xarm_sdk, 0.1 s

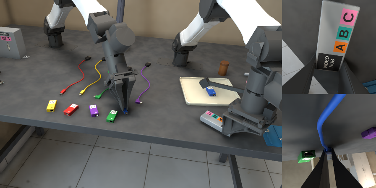R 449 171 16, 55 44 -71, -60 80 3, 10. L 457 478 21, 3 5 -100, -84 54 0, 40. Camera 983 344 445, -81 -18 -56, -25 97 4
right.set_servo_cartesian([448.5, 170.8, 15.8, 177.2, 44.4, -145.2])
right.set_gripper_position(110)
left.set_servo_cartesian([456.8, 478.2, 20.7, -180.0, 3.3, -122.9])
left.set_gripper_position(450)

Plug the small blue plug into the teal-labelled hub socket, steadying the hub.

right.set_servo_cartesian([438.9, 169.8, 20.4, 177.2, 44.3, -149.8])
right.set_gripper_position(0)
left.set_servo_cartesian([454.7, 445.5, 31.2, -179.9, 3.3, -119.4])
left.set_gripper_position(337)
